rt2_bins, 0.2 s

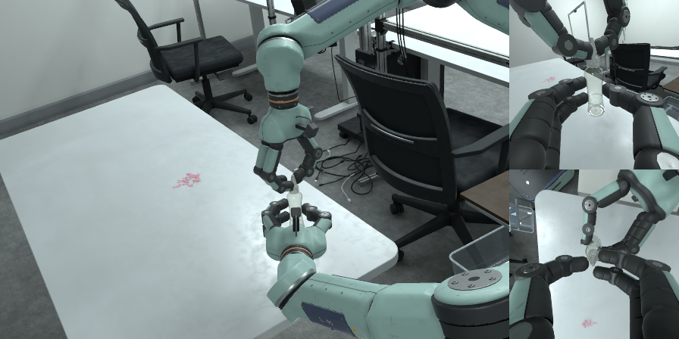R 703 10 195, 3 9 -100, 64 76 9, 10, tips 0 -20 159, 15 15 160, -15 9 160. L 697 28 139, 22 -97 -13, -98 -21 -5, 22, tips 0 24 175, 15 -21 178, -15 -20 177. Camera 439 957 831, 29 -81 -51, -96 -24 -15

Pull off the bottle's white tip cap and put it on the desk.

0 128 127 131 128 128 128 250 128 133 126 128 124 127 128 126 127 128 128 128 128 128 128 243 128 128 128 128 128 128 128 128 128
